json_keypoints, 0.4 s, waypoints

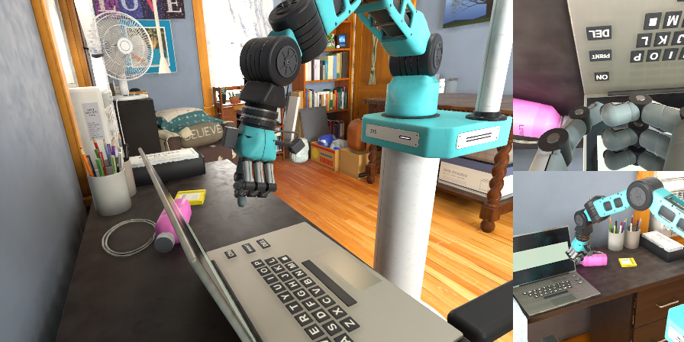R 665 227 107, 28 1 -96, -4 100 0, 0, tips 0 0 122, 19 9 91, 0 9 91, -19 9 91. Camera 816 669 309, -36 -88 -32, -92 39 -6
{"arm": {"points": [631.4, 226.5, 221.8, 665.4, 217.5, 106.7, 664.6, 237.5, 106.6], "thumb": [0.0, -0.4, 121.7], "index": [19.3, 9.4, 91.3], "middle": [0.0, 9.2, 91.1], "ring": [-19.3, 9.4, 91.3]}}

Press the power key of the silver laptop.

{"arm": {"points": [645.9, 238.5, 189.7, 684.4, 230.1, 75.9, 683.5, 250.1, 75.9], "thumb": [0.0, -0.6, 121.6], "index": [19.3, 8.6, 91.3], "middle": [0.0, 9.7, 91.2], "ring": [-19.3, 8.6, 91.3]}}
